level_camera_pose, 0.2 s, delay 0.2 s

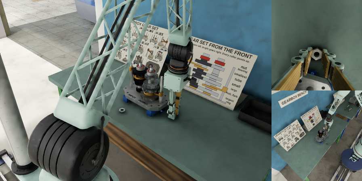R 189 767 962, 0 100 0, -54 0 -84, 29. Camera 798, 0 55 83, 100 0 0
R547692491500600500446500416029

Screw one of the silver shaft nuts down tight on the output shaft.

R547672490500600500469500405019
